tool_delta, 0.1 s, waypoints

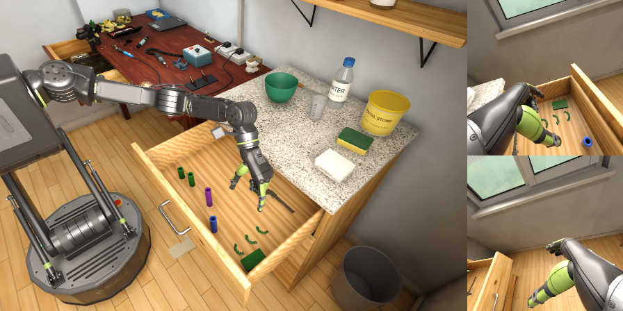R -411 395 77, 62 64 46, 39 26 -89, 96, tips 15 -12 123, 21 106 124, 4 106 125, -13 107 122, -28 104 102. L 36 582 397, -26 93 -27, -72 0 70, 60, tips 15 5 124, 16 -98 125, 6 -44 74, -10 -40 66, -21 -39 60. Camera 766, 0 73 69, 100 0 0

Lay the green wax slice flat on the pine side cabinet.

R501500500500500500500 L511472548495471518499t500500500m500500501r500500498l500500501
